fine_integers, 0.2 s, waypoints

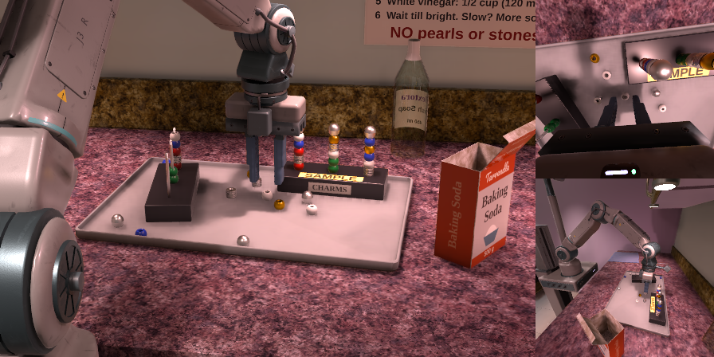R 635 -128 46, 0 0 -100, -11 -99 0, 28. Base. Camera -440 -298 494, 91 14 -39, 15 -99 -1
63496,-12819,4564,31352,-1757,30,2761,0,0,0

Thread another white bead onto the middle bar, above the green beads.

63420,-12883,2140,31340,-1653,23,2761,63,0,-13
